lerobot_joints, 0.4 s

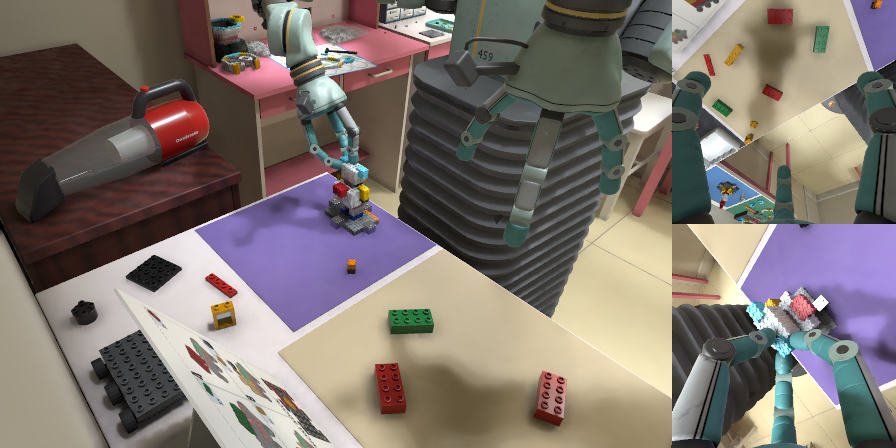R joints 89 48 -96 121 -92 66 -58, 386 -89 123, -14 53 -84, 22 -81 -55, 16, tips 0 -18 148, 12 9 147, -13 7 147. L joints 121 52 -100 95 -116 129 -93, 471 324 321, 0 0 -100, 0 -100 0, 142, tips 0 82 147, 71 -41 147, -71 -41 147. Torso joints 300. Base. Camera 860 542 577, -47 -64 -61, -82 57 2
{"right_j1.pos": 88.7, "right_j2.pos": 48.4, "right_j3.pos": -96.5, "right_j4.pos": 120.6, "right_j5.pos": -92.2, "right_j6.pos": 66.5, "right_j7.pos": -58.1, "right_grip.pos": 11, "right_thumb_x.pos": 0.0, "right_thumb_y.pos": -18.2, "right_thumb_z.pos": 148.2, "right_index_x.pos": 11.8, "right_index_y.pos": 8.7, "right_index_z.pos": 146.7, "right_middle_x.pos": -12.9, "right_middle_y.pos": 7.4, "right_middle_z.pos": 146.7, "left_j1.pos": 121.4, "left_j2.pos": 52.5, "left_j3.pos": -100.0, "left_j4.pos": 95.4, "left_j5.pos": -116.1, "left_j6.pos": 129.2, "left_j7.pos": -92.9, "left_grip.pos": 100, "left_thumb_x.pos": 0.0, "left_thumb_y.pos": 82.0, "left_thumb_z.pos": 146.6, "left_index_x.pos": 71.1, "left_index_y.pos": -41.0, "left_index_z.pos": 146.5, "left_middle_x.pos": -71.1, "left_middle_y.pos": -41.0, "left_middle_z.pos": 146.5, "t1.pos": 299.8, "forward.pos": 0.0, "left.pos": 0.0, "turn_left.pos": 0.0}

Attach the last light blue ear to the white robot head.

{"right_j1.pos": 89.3, "right_j2.pos": 48.3, "right_j3.pos": -96.2, "right_j4.pos": 120.7, "right_j5.pos": -91.9, "right_j6.pos": 67.2, "right_j7.pos": -57.8, "right_grip.pos": 21, "right_thumb_x.pos": 0.0, "right_thumb_y.pos": -21.8, "right_thumb_z.pos": 144.4, "right_index_x.pos": 18.9, "right_index_y.pos": 13.3, "right_index_z.pos": 145.2, "right_middle_x.pos": -17.9, "right_middle_y.pos": 16.0, "right_middle_z.pos": 145.2, "left_j1.pos": 121.5, "left_j2.pos": 52.6, "left_j3.pos": -100.0, "left_j4.pos": 95.5, "left_j5.pos": -116.1, "left_j6.pos": 129.2, "left_j7.pos": -92.8, "left_grip.pos": 100, "left_thumb_x.pos": 0.0, "left_thumb_y.pos": 82.0, "left_thumb_z.pos": 146.6, "left_index_x.pos": 71.1, "left_index_y.pos": -41.0, "left_index_z.pos": 146.5, "left_middle_x.pos": -71.1, "left_middle_y.pos": -41.0, "left_middle_z.pos": 146.5, "t1.pos": 299.7, "forward.pos": 0.0, "left.pos": 0.0, "turn_left.pos": 0.0}
